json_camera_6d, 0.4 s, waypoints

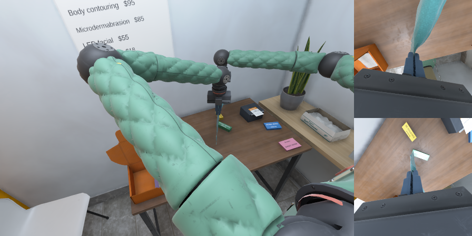R 267 -167 1039, 12 76 64, 97 5 -24, 2. L 218 -30 886, 12 76 64, 97 5 -24, 2. Base. Camera 856, -12 -76 -64
{"right": {"position": [0.267, -0.167, 1.039], "rotation": [0.211, -0.649, 0.731, 0.970, 0.049, -0.237], "gripper": 0.002}, "left": {"position": [0.218, -0.030, 0.886], "rotation": [0.210, -0.645, 0.735, 0.971, 0.046, -0.236], "gripper": 0.002}, "base": [0.000, 0.000, 0.000]}

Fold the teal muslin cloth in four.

{"right": {"position": [0.307, -0.138, 0.998], "rotation": [0.380, -0.626, 0.681, 0.918, 0.165, -0.360], "gripper": 0.006}, "left": {"position": [0.228, -0.008, 0.859], "rotation": [0.382, -0.626, 0.680, 0.916, 0.158, -0.369], "gripper": 0.000}, "base": [0.000, 0.000, 0.000]}
